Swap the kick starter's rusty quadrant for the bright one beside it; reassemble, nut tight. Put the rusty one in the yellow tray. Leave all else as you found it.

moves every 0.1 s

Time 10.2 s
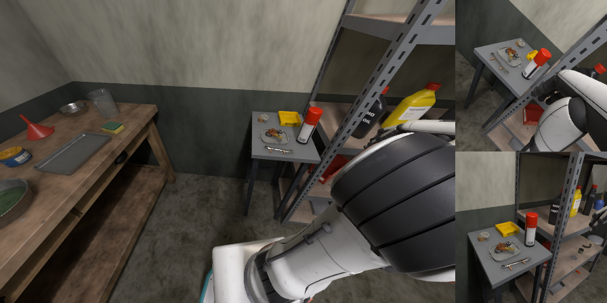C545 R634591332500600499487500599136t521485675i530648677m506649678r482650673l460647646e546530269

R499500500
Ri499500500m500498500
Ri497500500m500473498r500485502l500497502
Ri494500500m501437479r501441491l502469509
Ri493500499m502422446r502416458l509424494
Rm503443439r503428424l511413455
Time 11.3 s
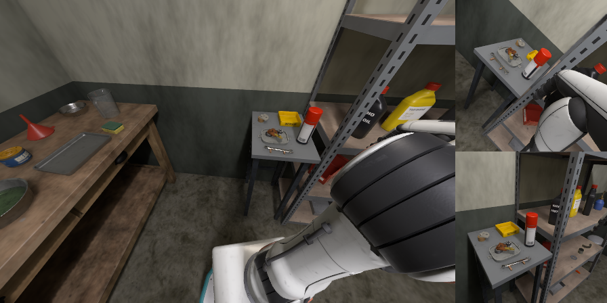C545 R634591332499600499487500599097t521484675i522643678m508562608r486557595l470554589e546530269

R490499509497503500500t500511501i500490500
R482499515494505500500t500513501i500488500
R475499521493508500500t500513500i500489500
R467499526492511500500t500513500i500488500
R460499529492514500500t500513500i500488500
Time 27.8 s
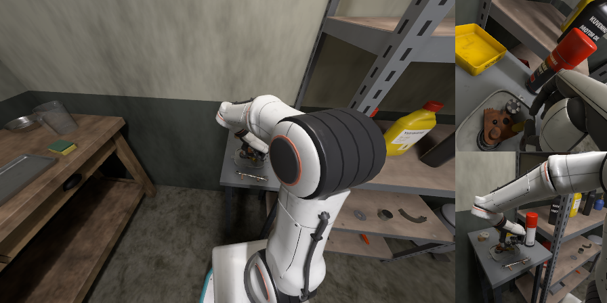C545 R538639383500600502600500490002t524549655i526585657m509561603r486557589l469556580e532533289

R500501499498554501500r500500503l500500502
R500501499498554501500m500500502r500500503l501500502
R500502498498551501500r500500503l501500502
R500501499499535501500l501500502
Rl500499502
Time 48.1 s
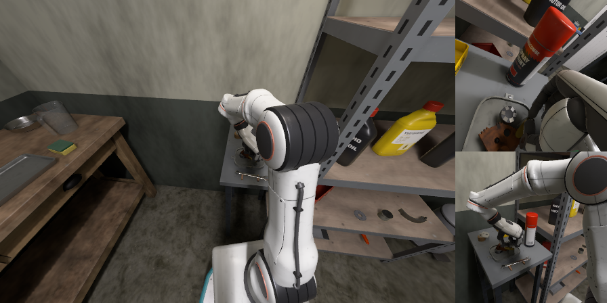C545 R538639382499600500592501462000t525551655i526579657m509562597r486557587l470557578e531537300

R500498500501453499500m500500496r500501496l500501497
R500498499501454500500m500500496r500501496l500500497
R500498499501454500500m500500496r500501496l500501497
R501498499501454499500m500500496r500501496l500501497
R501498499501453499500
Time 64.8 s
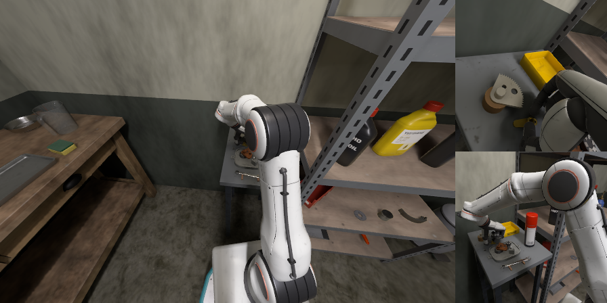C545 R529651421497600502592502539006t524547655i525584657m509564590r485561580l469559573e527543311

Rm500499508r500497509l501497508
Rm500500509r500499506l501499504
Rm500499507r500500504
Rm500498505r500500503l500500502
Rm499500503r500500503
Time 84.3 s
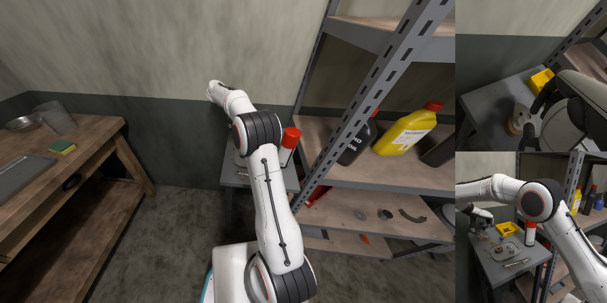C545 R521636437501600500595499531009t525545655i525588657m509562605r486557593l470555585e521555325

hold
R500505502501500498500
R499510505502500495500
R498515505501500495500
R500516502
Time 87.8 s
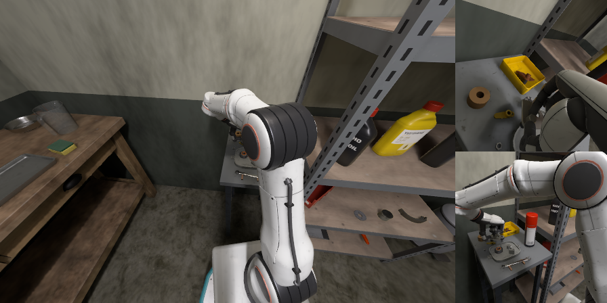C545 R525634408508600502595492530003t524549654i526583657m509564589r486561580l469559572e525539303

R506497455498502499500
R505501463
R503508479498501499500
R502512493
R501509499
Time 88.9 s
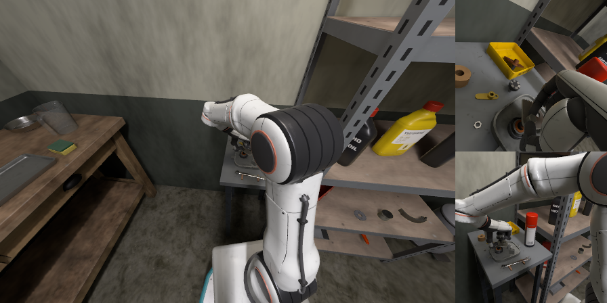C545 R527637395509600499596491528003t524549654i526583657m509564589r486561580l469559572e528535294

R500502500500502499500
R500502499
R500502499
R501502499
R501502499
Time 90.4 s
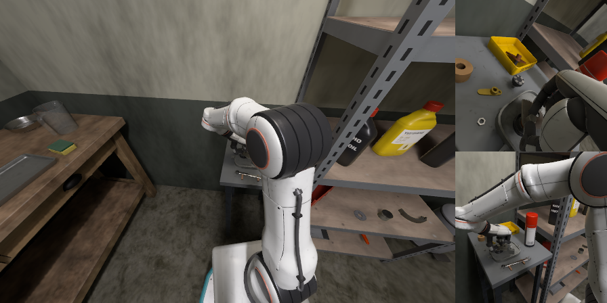C545 R527643395510599499596490527003t524549654i526582657m509564589r486561580l469559572e526536297

R501502499
hold
R501499499
hold
Rt502511495
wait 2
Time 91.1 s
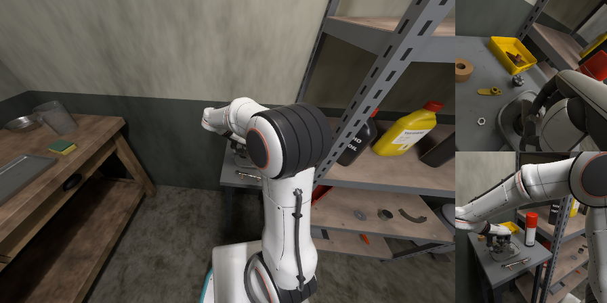C545 R527643395510599499596490527003t525549654i526582657m509564589r486561580l469559572e526536297

hold
hold
R501500499
R501501499
R501502499
R501503499
R501504499
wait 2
R501502499t501507498i500495498
R501498499t500501500i500499500
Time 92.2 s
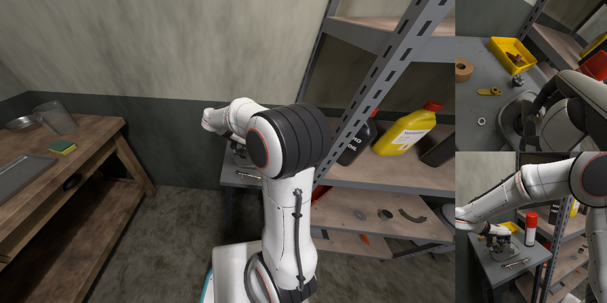C545 R527643395510599499596490527003t525549654i526583656m509564589r486561580l469559572e526536297

R501488499t500499500i500501500
R503479501500502501500i501500500
R510478509501506502500i500500499
R519485519501511503500i500499499
R526493526501514504500t500496500i499505500m500499505r500498503l500499502
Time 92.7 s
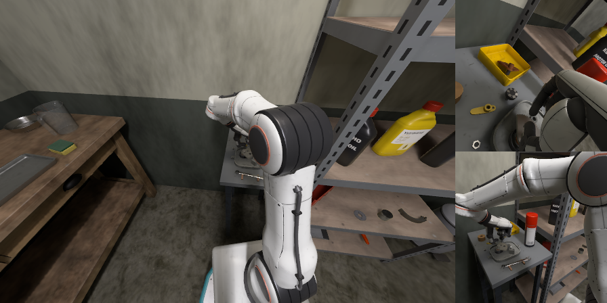C545 R532635401507600499599493515005t524548654i526583656m509564589r486561580l469559572e527537298

R528499528501516505500t500498500i499504500m500499508r500499505l501497508
R527501526501515504500t500492500i499508500m500499508r500498505l500499506
R523501523501513503500t500498500i500502500m499500509r500498509l500499503
R517500517501510502500t499494500i499506500m499500508l501498504
R512500510501506502500i499505500m500499507r500499506l502498505
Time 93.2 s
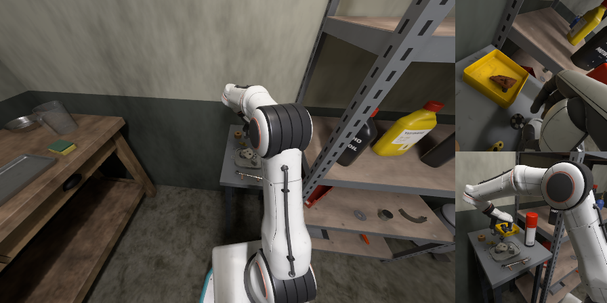C545 R543636413500600499600500491015t524541654i525592657m509563602r486557591l469556580e529544313

R506499504501503501500t500496500m500499504r500500503l501499506
Rr500500502l500500503
R500499500
Rr500500501
R500500500
R500505502
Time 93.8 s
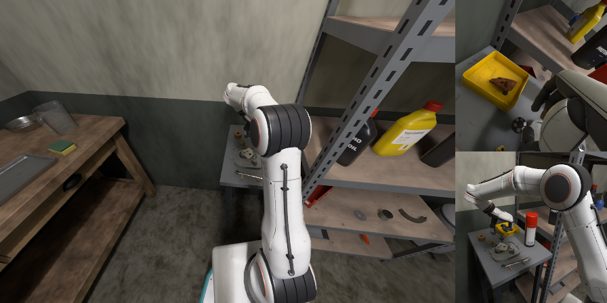C545 R544636414499600500599501489020t524538654i524595657m509562605r486557593l469555584e530545315

R500511505
R501515504
R501515501
R501512499501500500500
R500508499
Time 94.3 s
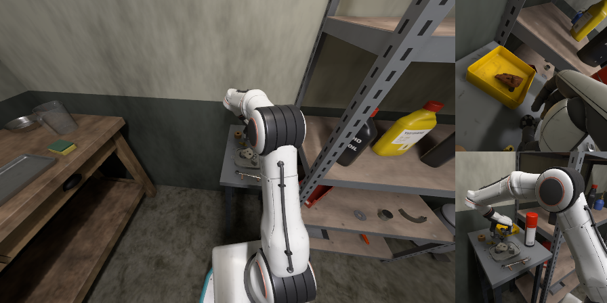C545 R544643416500600500599500489020t524538654i524595657m509562605r486557594l469555584e529547318

hold
hold
hold
Rt500505500i501495500
hold
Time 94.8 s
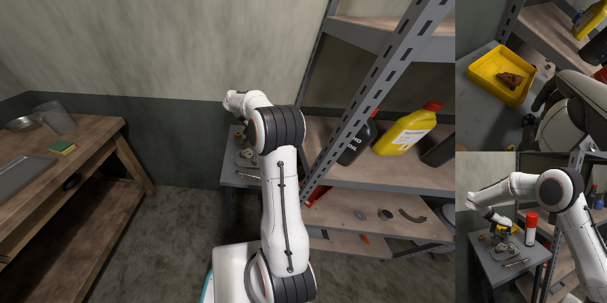C545 R544644416500600500599500489016t524540654i524593657m509562605r486557594l469555584e529547318

Ri501495500
Rt500502500i500495500
Ri500495500
Rt500497500i500499500
R501500499t500501499i500497498m500500499r500500499l501501499
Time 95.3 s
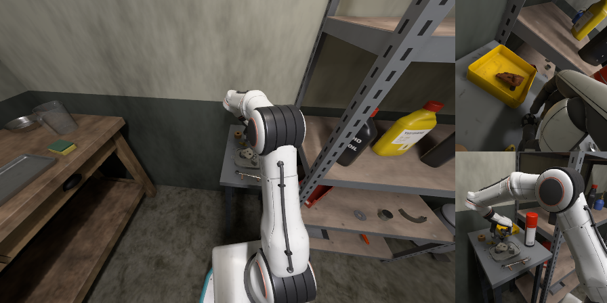C545 R544644416500600500599500489013t524541655i525589657m509562605r486557594l469555584e529547318

Rt501505498i501495497m500500495r500500496l501501496
Rt501509497i501491496
Rm500500495r500500496l501501496
R500498499m500500496r500500496l501501496
R500495499m500500496r500500496
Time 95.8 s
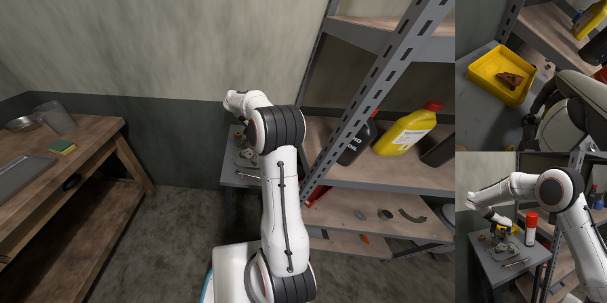C545 R544644416500600500599500489013t524541655i525588656m509562598r486557587l470557578e529547318

R501491499m500500496r500501496l500501497
R501488499m500500496r500501496l500501497
R501487499m500500496r499501496l500501497
R500488499m500500496r499501496l500501497
R500491499
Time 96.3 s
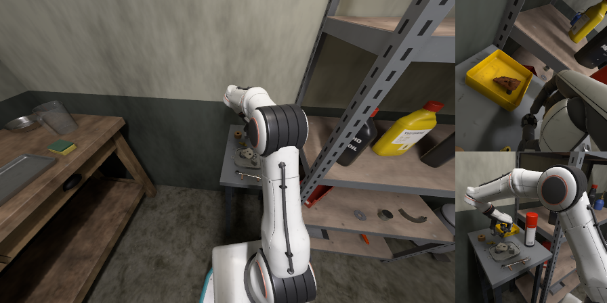C545 R544638416499600500599501489013t524541655i525588656m509562591r486558582l470559574e530546316

Rm500501497r500502498l500501498
hold
R501499499m500502498r500502499
hold
R500497495500498500500
R499495488500493500500
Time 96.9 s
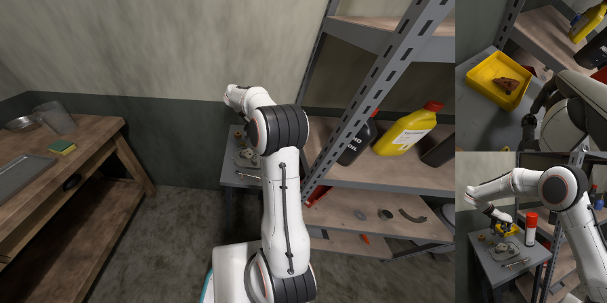C545 R544638415500600500600500490014t524541655i525588656m509564589r486560580l469559572e530546315

R499492480501488500500
R498490474501485500500
R498488471500484501500
R498488471500483501500
R498490471500483501500
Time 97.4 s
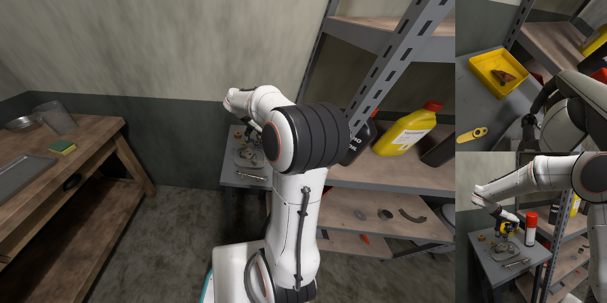C545 R543633402498600501598501519014t524541655i525588656m509564588r486560580l469559572e533535295

R498493472500483501500
R499500479500488500500
R499509489500495500500
R500511497
R500506500
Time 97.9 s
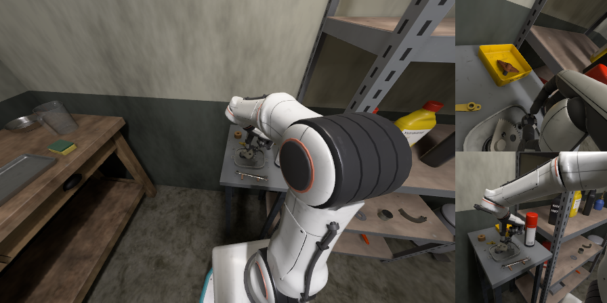C545 R542635394498600501593502536014t524541655i525588656m509564588r486560580l469559572e535532283

hold
hold
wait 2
R501500499
R500501499
R500502499
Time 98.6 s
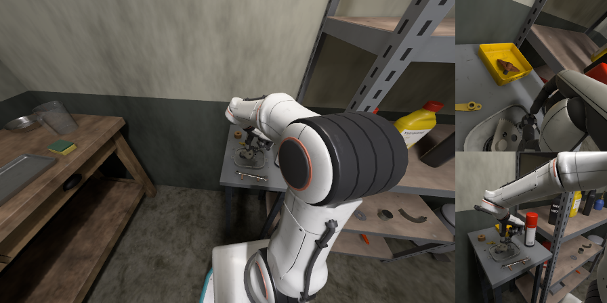C545 R542636394498600500593502536014t524541655i525588656m509564588r486560580l469559572e535532284

R500502499
R501502499
R501503499
R501504500
R500504500
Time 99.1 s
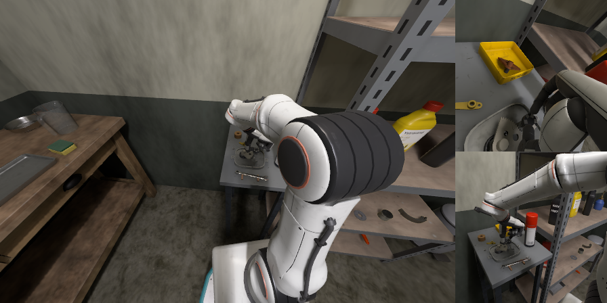C545 R542638394498600500593502536014t524541655i525588656m509564588r486560580l469559572e535532284

R500504499
R500504499
R501504499
R501504499
R501503499
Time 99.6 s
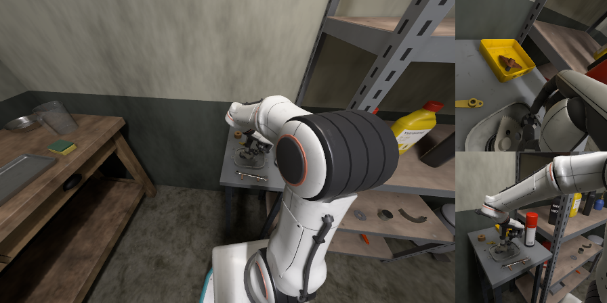C545 R542640394498600500593502536014t524541655i525588656m509564588r486560580l469559572e535532285

R500502499
R500501499
hold
R501500500
hold
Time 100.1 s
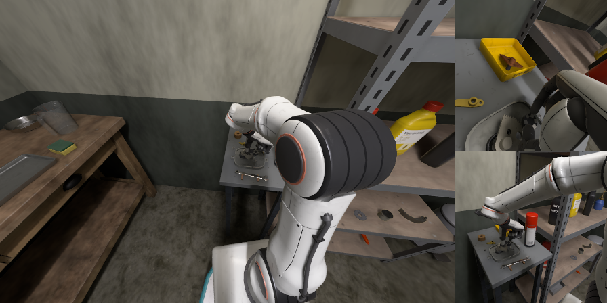C545 R542641394498600500593502536014t524541655i525588656m509564588r486560580l469559572e535532286

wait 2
Rt500505499i501496499
Rt499500500i500499500
Rt500499500i500501500
Rt500498500i500502500
Rt500497500i499503500
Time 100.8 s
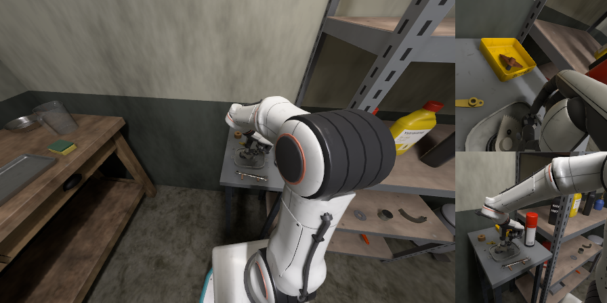C545 R542641394498600500593502536015t524540655i525589657m509564588r486560580l469559572e535532286

Rt500499500i499505500m500498507r500498505l500500503
Rm500499508l500499505
Rm500499508r500496507l502495506
Rt500501500m500500509r500499508l501497507
Rm500500508l500500504
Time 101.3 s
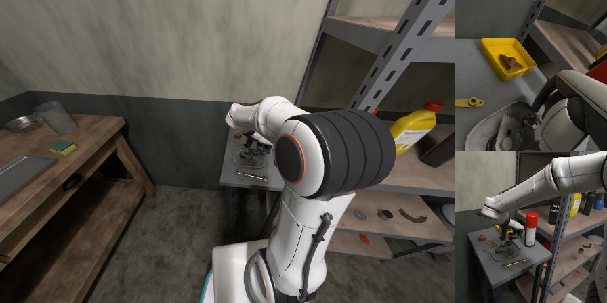C545 R542641394498600500593502536018t524539655i524594657m509562598r486556588l470555579e535532286

R500494499m500500507r500501505l500501504
R500485499m500500503r500500503
R496483506500499500500t500501499i500499499l501499503
R490490519t501504499i501496499m500500499r500500499l501499500
R484499531499499499500t500504500i500495500m500500501r500500501l500499501
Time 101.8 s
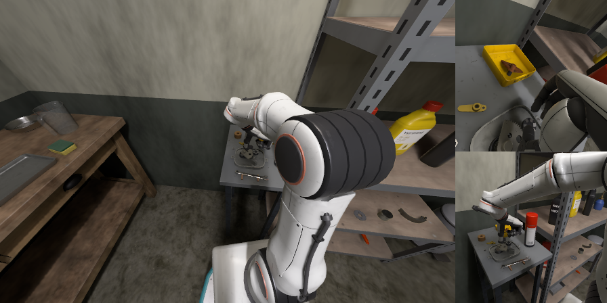C545 R540636398498600501593502537016t524541654i524593656m509562605r486557593l470556584e534533288

R482507537t500501500i500498500m500500501r499500500
R482511537500499499500i500499500r500500501
R484510533t500502500i500497500
R487507525t500503500i500496500
R491505517502499500500t500504500
